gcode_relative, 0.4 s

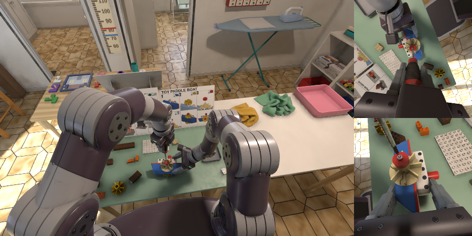R 384 -76 70, 12 66 -74, 99 -17 1, 69. L 382 -28 279, 0 1 -100, -74 67 0, 30. Base. Camera 18 -16 901, 63 -12 -77, -19 -98 0

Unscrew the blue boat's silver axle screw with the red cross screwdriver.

T1 G91 G1 X0.0 Y0.0 Z0.0 A0.0 B0.0 C0.0 S59.1
T2 G91 G1 X0.3 Y-0.8 Z-0.4 A0.1 B-0.1 C-41.6 S20.7
